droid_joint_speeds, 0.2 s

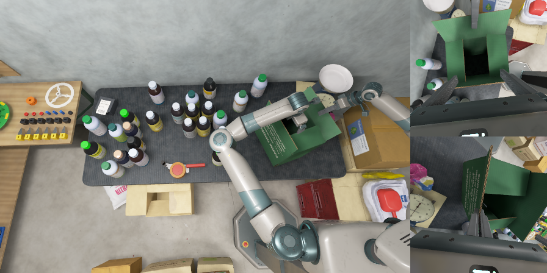R joints 75 38 -72 87 93 -78 27, 685 -146 1163, 3 43 -90, -33 86 40, 3. L joints 81 30 -69 105 85 -91 5, 612 57 1247, 11 -28 -96, -93 -37 0, 128. Torso joints 931. Base. Camera 184 495 2279, 33 1 -95, -3 -100 -2

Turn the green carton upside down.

[0.05, -0.04, -0.06, 0.06, -0.10, -0.04, 0.09, 1.00, -0.08, 0.00, -0.04, -0.01, -0.08, 0.07, -0.03, 0.00, 0.000, 0.000, 0.000, 0.00]
